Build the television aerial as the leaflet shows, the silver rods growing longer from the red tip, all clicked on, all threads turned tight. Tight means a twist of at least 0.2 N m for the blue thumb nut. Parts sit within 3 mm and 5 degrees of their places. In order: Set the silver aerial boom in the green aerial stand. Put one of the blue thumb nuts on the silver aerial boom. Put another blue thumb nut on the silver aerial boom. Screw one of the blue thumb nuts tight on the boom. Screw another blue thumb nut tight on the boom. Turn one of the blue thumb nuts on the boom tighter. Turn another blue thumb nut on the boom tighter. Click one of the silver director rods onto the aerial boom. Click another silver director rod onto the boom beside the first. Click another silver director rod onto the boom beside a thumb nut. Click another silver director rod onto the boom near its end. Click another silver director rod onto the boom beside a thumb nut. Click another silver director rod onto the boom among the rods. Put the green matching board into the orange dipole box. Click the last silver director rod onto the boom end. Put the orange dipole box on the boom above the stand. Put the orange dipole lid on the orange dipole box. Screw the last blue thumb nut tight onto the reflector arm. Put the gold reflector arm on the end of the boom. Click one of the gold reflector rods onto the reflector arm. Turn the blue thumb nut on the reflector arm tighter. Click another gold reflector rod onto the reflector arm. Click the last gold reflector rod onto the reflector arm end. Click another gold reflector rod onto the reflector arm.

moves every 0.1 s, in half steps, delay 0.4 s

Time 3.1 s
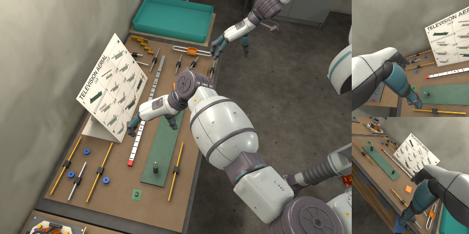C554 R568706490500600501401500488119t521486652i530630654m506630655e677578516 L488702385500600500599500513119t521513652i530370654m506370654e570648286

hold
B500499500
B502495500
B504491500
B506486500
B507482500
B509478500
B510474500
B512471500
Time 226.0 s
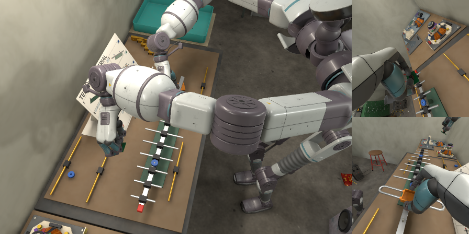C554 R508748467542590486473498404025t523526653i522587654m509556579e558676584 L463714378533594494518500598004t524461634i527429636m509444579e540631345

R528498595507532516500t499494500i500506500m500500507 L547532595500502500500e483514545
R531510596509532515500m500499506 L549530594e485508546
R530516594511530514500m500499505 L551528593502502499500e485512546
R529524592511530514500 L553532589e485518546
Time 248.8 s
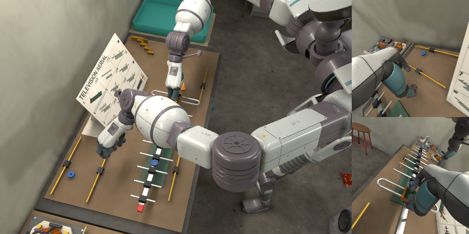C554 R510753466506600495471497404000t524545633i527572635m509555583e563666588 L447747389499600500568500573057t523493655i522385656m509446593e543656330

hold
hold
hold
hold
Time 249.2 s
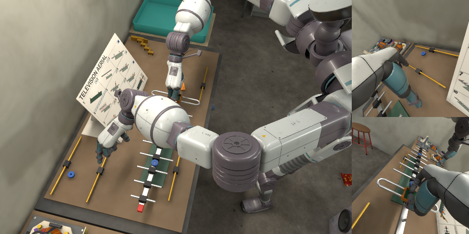C554 R510753466506600495471497404000t524545633i527572635m509555583e563666588 L447747389499600500568500573084t521513652i522372653m509446593e543656330

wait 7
Rt500501499i500499499 L497484499t500493501i500509502
R500502500t500501500i500499500 L492468498t500490501i500513502e501480502
Rt500499500i500501500 L478466494t500488501i500514501e498480508
R500498500 L462476490t500489500i500511500e493492516
R500484500t500498500i500502500 L441502484t500489500i500510500e484510528
R498466504499502498500t500496500i499504500m500499504 L424522478t500489500i500510500
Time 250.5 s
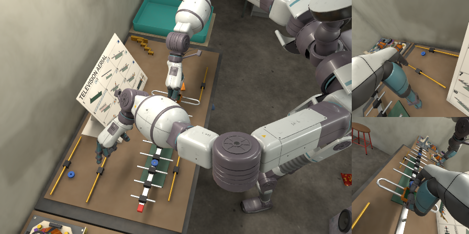C554 R510753466506600495471497404000t524545633i527572635m509555583e563666588 L447745389499600500568500573078t522509653i522376654m509446593e543654330

R497458514499512494500t500493500i499507500m500499506 L416538473t500489500i500511500
R499458526497524490500t500490501i499509500m500500507 L412538466t500489500i500511500
R503472545495532487500t500489501i499510500m500500505e547486532 L412536466t500490500i500505500e475542559
R504486558494534485500t500489500i499511499m500500503 L413532470t500497500i500504500e473542572
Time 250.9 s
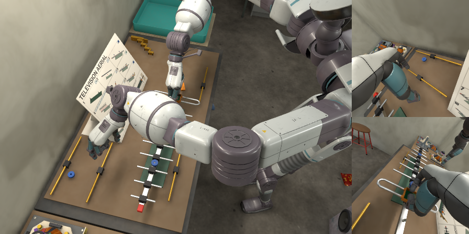C554 R510750466506600495471497404001t524543633i527573636m509555584e564664589 L437742386500600500568500573055t522495653i522392655m509446593e540655336

R506498561494534485500t499489502i498511502m500500502 L416532473t500498500e476552577
R508506560492534486500t497489507i497511507 L424540470t500502500i499500500e480558584
R508512560492534486500i498507508 L444548473t500497500i500504500m500500499e485556576
R506514561491534489500 L465546481t500499500i500501500m500499500e492548561
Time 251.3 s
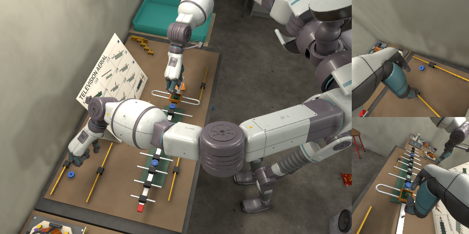C554 R510743473512599490453497412017t524532634i525585635m509554591e574662595 L418750379501600501568499573037t522482653i522403655m509446593e535665349

R505518560491534489500t499499502 L485542490i500501500e495538538
R504520558491534489500 L495528499t500498500
R503528556489534490500t501500501 L498516501
R503534552489534493500t502500500
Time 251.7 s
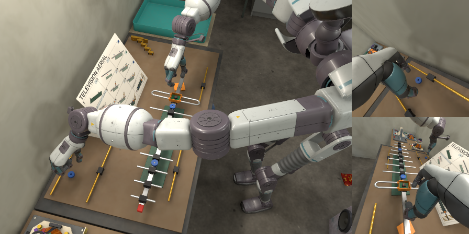C554 R512744486519596480432498427036t521520640i523597643m508554593e588663603 L404759373501600501568499573035t522481653i522406655m509446593e531677366

R504540549489534493500 L500502500
R505544544489532493500
R506548541488534495500
R507550535488534495500
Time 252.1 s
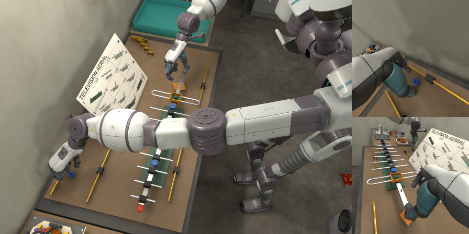C554 R513749498519593468415499447036t522519642i523597643m508554593e601665607 L402764372500600500568500573033t522479653i522406655m509445593e531680369

R507550528488532495500
R506546518490528499500
R505536501493516500500
R505526488
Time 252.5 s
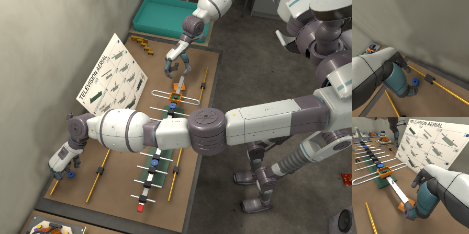C554 R513759507514588455404500471036t523519642i523597643m508554593e609666609 L402764372499600500568500573033t522479653i522406655m509445593e531680368

R501514490
hold
hold
hold
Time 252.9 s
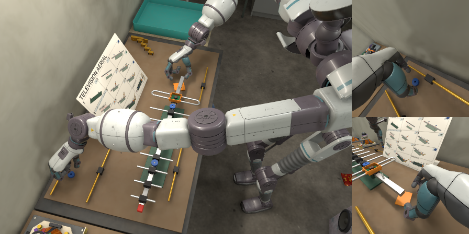C554 R515768509507585447401500486036t523519642i523597643m508554593e609668609 L403764372499600500568500573033t522479653i522406655m509445593e531680368

hold
R501510490 L501518502t500498500i500502500
R503522482 L501534502t500495500i501505500
R503524482 L501536502i501505500
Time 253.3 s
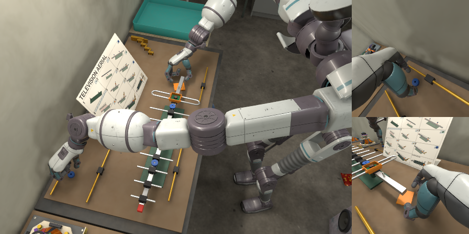C554 R515769508507585447401500486036t523519642i523597643m508554593e608668609 L402764372499600500568500573033t522479653i522406655m509445593e531680368

R502518487 L498524501t500496500i501505500
R503516489 L500514500t500496500i500505500
R502512492 L501510502t500496500i500505500
R501510495 L500504500t499496500i500505500
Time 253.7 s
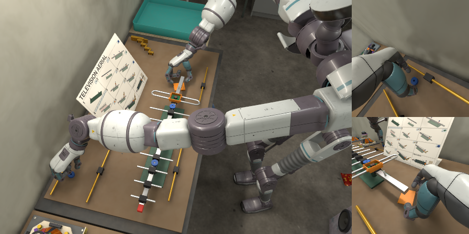C554 R515772506507585448401500486036t523519642i523597643m508554593e605669608 L403769373500600500568500573029t522476653i522409655m509445593e532684371

R500508496 Lt499496500i500505500
R501508497 Lt500495500i501505500
Lt500495500i500505500
Lt500495500i500505500
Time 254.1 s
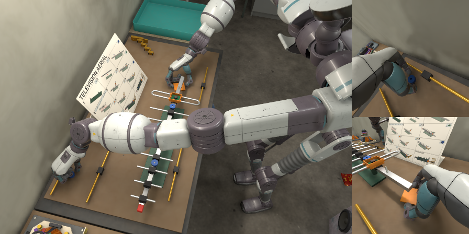C554 R515775504507585448401500486036t523519642i523597643m508554593e603670607 L403771373499600500568500573021t522471653i523415655m509445593e532686373

Lt500495500i501505500
Lt500498499i500503499
Lt501493498i501507498m500501497
Rt499499501 Lt501489497i501511497m500501496
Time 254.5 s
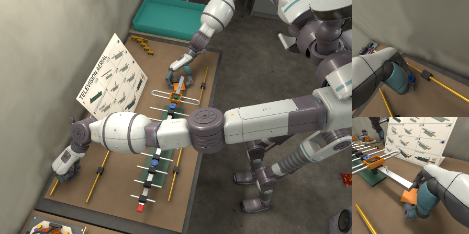C554 R515775504507585448401500486036t523519641i523597643m508554593e602670607 L403771373499600500568500573013t521466654i523420655m509445593e532686373

Ri500500499 Lt501488497i502511497
Lt501488497i502512497m500500496
Lt502488497m500500496
R499508498i500500501 L498502501m500500496
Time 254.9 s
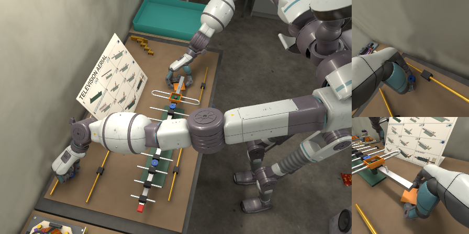C554 R515775504507585448401500486036t523519641i523597643m508554593e602670607 L403771373499600500568500573011t521465653i523422655m509446592e532686373

Rt500498501i500500501 L497502502m500500496
hold
Lm500500496
hold
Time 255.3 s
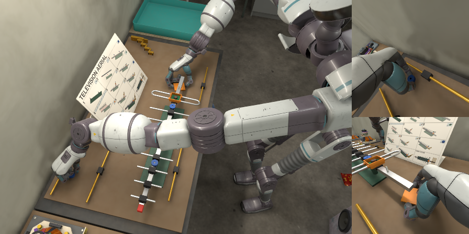C554 R516775503508585448401501486036t522520641i523597642m508554593e602670607 L403771373499600500568500573009t520464653i524423655m509446586e532686373

Rt500498502 Lt503488498m500500497
R499510498t501503494i501497494 Lm500499498
R499512498t502505492i502496492
R499512498i501495494
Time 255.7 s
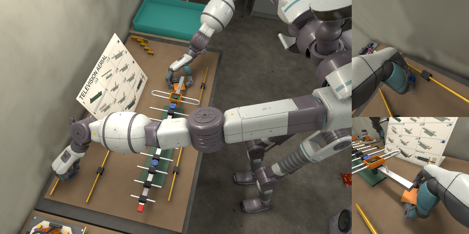C554 R516775503508585448401500486036t523519641i523597643m508554593e602670607 L403771373499600500568500573009t520464653i524423655m509446582e532686374

Rt500502502i500498502
Rt499505503i500493502m500500497
Rt499511502i501489501m500499496
Rt500512499i502488498 Lt504488497m500499499
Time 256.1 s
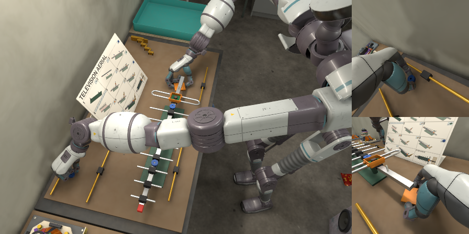C554 R516776503508585448401500486032t524522635i524595637m508554593e601671607 L403771373499600500568500573010t520464653i524423655m509445579e532686373

R499498505t500512497i502487496m500500496
R498484515m500500496
R494470525m500500496
R491462531m500500496
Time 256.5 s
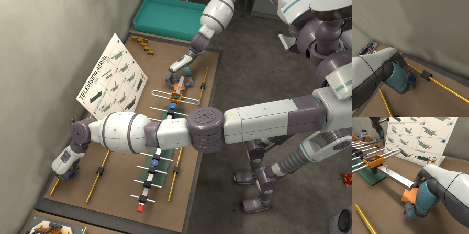C554 R516776503507585448401500486031t524523638i524594639m509554590e602671607 L403771373499600500568500573010t520464653i524423655m509445579e532686374

R483464538
R473466549m500500496
R466466553
R464464545502502499500i501490497m500501497
